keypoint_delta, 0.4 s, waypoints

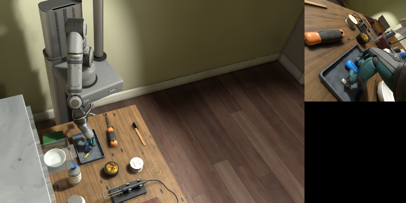R -149 1311 872, 0 100 0, 54 0 -84, 19, tips 14 17 91, 14 61 91, 5 37 62. Camera 2191, 8 75 66, 99 -11 0

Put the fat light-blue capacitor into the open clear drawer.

R500512499497500504502500497t500500500i500500500m500500500
